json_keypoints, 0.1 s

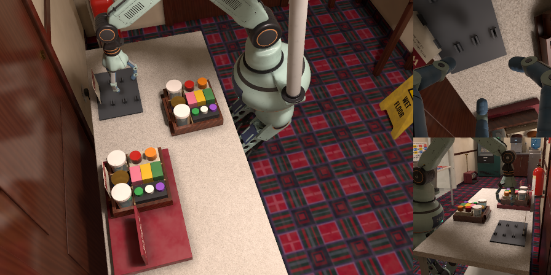R 524 9 162, 0 1 -100, -63 78 1, 78, tips 0 -47 147, 41 24 146, -41 23 146. Base. Camera 432 1053 1260, -13 -54 -83, -97 23 0
{"arm": {"points": [523.9, 7.2, 282.0, 554.8, -29.5, 161.6, 493.4, 46.9, 162.5], "thumb": [0.0, -46.9, 146.6], "index": [40.9, 23.7, 146.4], "middle": [-40.7, 23.2, 146.4]}, "base": [0.0, 0.0, 0.000]}

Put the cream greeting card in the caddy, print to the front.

{"arm": {"points": [573.8, -28.6, 288.1, 601.9, -69.4, 168.3, 548.0, 12.7, 167.9], "thumb": [0.0, -47.1, 146.6], "index": [40.8, 24.2, 146.3], "middle": [-41.0, 23.3, 146.4]}}
